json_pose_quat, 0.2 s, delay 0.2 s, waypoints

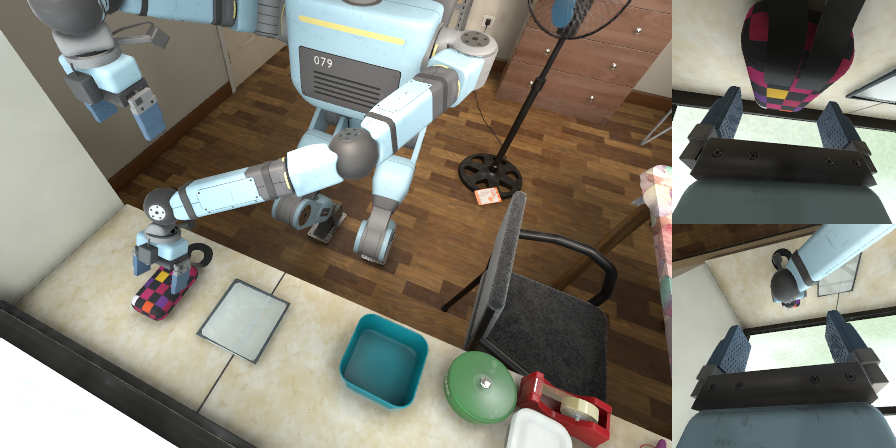R 653 -171 416, 0 0 -100, 0 100 0, 94. L 765 -170 69, 53 0 -85, 0 100 0, 94. Camera 951 328 771, -56 -23 -80, -42 91 3
{"right": {"position": [0.653, -0.171, 0.416], "rotation": [0.000, 0.000, 1.000, 0.000], "gripper": 0.094}, "left": {"position": [0.765, -0.170, 0.069], "rotation": [0.275, 0.000, 0.961, 0.001], "gripper": 0.094}}

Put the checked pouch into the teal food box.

{"right": {"position": [0.653, -0.172, 0.416]}, "left": {"position": [0.771, -0.169, 0.031]}}
